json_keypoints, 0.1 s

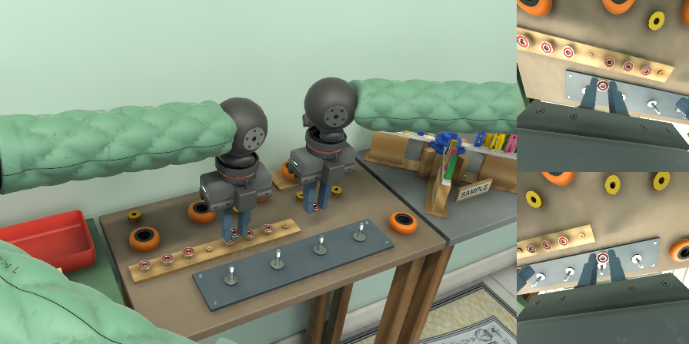R 652 163 77, 0 0 -100, 38 -93 0, 21. L 589 317 71, 0 0 -100, 37 -93 0, 21. Camera -79 365 667, 81 -10 -57, -9 -99 6
{"right": {"points": [651.8, 162.0, 196.8, 644.1, 181.5, 76.9, 659.5, 143.7, 76.7]}, "left": {"points": [588.9, 316.2, 190.8, 596.3, 297.7, 70.7, 581.1, 335.6, 70.8]}}

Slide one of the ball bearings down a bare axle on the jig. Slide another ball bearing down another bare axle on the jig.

{"right": {"points": [638.5, 109.4, 207.0, 632.8, 122.7, 87.1, 643.5, 96.6, 87.0]}, "left": {"points": [573.1, 271.3, 201.0, 577.8, 258.4, 81.0, 567.3, 284.4, 81.0]}}
